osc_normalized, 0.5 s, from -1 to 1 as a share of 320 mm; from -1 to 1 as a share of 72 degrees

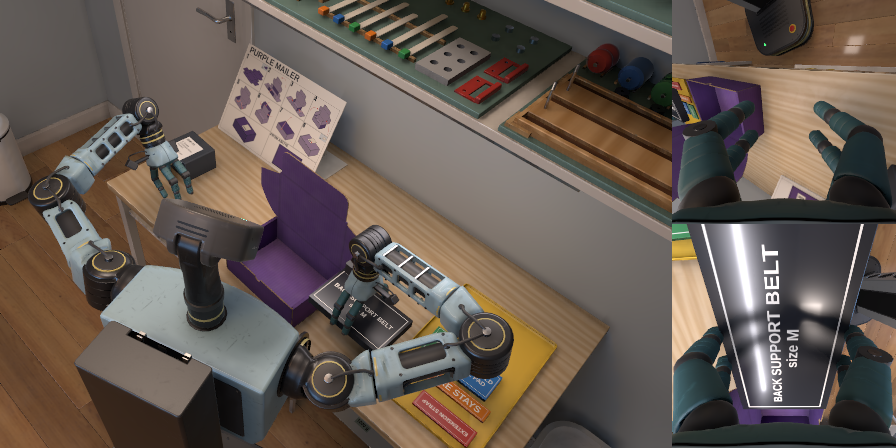R 366 -187 917, 0 -1 -100, -94 33 -1, 112, tips 18 -68 129, 19 69 129, -19 69 129, -19 -69 129. L 459 378 947, -17 -48 -86, 29 81 -51, 61, tips 19 39 131, 19 -38 131, -19 -38 131, -19 38 131. Base. Camera -404 -378 2031, 65 23 -73, 41 -91 8

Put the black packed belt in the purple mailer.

[0.155, 0.424, -0.003, 0.001, 0.000, -0.005, -0.90, 0.000, 0.000, 0.000, 0.000, 0.004, 0.001, 0.000, 0.000, 0.000, 0.000, 0.000, 0.000, 0.000, 0.003, -0.001, 0.000, 0.000, 0.000, -0.09, 0.000, 0.000, 0.000, 0.000, 0.000, 0.000, 0.000, 0.000, 0.000, 0.000, 0.000, 0.000, 0.000, 0.000, 0.000]
